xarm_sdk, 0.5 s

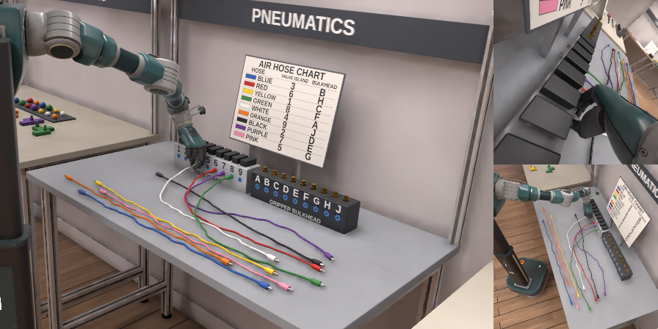R 411 -585 49, 4 3 -100, -87 -50 -5, 6, tips 13 35 124, 23 58 125, 6 56 125, -10 40 60, -21 40 54. Base. Camera -1469 -253 714, 91 -25 -32, -25 -97 6
arm.set_servo_cartesian([411.0, -585.2, 48.6, -177.1, 0.5, -60.2])
arm.set_gripper_position(58)
arm.move_thumb(12.8, 35.4, 123.6)
arm.move_index(22.6, 57.8, 125.2)
arm.move_middle(5.6, 56.1, 125.2)
arm.move_ring(-9.8, 40.2, 60.5)
arm.move_little(-20.7, 39.7, 53.8)
base.move(0.0, 0.0, 0.0)

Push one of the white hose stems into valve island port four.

arm.set_servo_cartesian([421.5, -595.5, 50.9, -176.7, -0.1, -62.2])
arm.set_gripper_position(0)
arm.move_thumb(19.8, 72.4, 103.6)
arm.move_index(19.6, 37.7, 116.2)
arm.move_middle(4.5, 35.9, 114.6)
arm.move_ring(-9.8, 41.9, 56.0)
arm.move_little(-21.1, 40.7, 51.1)
